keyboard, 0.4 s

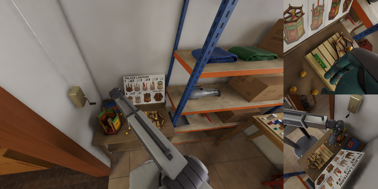R -138 719 532, -17 97 -18, 95 21 23, 16, tips 15 33 122, 24 65 123, 7 63 123, -8 31 78, -18 32 70. Base. Camera 880, 0 70 72, 100 0 0

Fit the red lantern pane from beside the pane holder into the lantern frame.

> d84 f1 s37 k1 e6 l7 thumb 0 -1 0 index 0 -2 0 middle -1 1 0 ring -1 0 1 little -1 0 1
